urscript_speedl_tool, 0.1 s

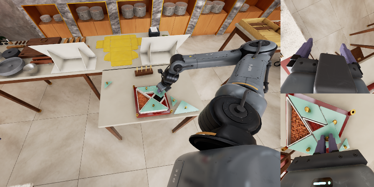R 148 655 430, -11 98 17, 82 -1 58, 15. L -647 489 28, -44 87 24, 48 0 88, 94. Base. Head -61 58. Camera 773, 0 85 52, 100 0 0

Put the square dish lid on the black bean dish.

speedl(in_tool([-0.038, -0.027, 0.070, 0.01, 0.00, -0.05]), a=5) # right
rq_move(254) # right
speedl(in_tool([0.000, 0.000, 0.000, 0.00, 0.00, 0.00]), a=5) # left
rq_move(0) # left
set_base([0.000, 0.000, 0.00])
set_head([0.00, 0.00])
